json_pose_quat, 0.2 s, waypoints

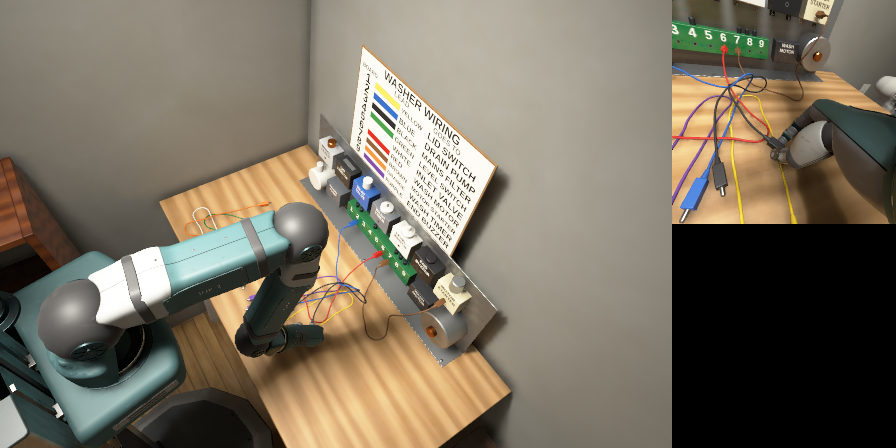R 439 -78 16, 35 31 -88, 67 -75 0, 0, tips 15 38 125, 16 61 126, 7 44 73. Base. Camera 110 -425 1134, 44 40 -80, 73 -68 7
{"arm": {"position": [0.439, -0.078, 0.016], "rotation": [0.084, -0.907, -0.346, -0.225], "gripper": 0.000, "thumb": [0.015, 0.038, 0.125], "index": [0.016, 0.061, 0.126], "middle": [0.007, 0.044, 0.073]}, "base": [0.000, 0.000, 0.000]}

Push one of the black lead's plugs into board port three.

{"arm": {"position": [0.439, -0.078, 0.015], "rotation": [0.085, -0.907, -0.347, -0.225], "thumb": [0.016, 0.050, 0.121], "index": [0.018, 0.048, 0.122], "middle": [0.007, 0.044, 0.070]}}
